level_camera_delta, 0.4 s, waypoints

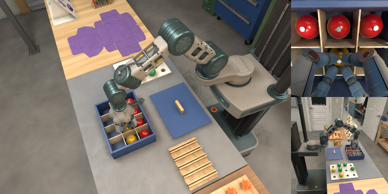R -151 851 444, 0 100 0, -37 0 -93, 18, tips 0 -19 157, 18 0 157, 0 18 157, -18 0 157. Base. Camera 931, -5 82 57, 100 7 0

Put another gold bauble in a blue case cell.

R519460556500500500502t500499500i501500500m500501500r499500500 B500500500
